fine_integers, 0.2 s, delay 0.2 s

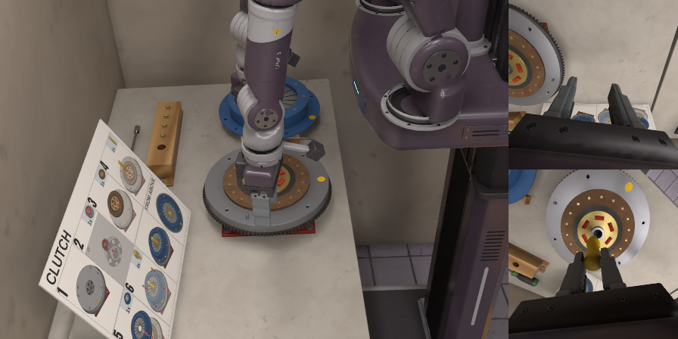R 339 11 209, 0 -1 -100, -71 71 -1, 25. L 327 242 202, 1 -1 -100, 20 98 0, 50. Base. Camera 298 1097 1023, 4 -76 -65, -100 0 -6
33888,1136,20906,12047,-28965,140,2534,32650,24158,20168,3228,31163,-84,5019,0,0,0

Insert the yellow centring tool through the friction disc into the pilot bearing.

32862,1807,20617,12039,-28930,48,1557,32760,24143,20177,3232,31160,-64,5019,5,-4,-2
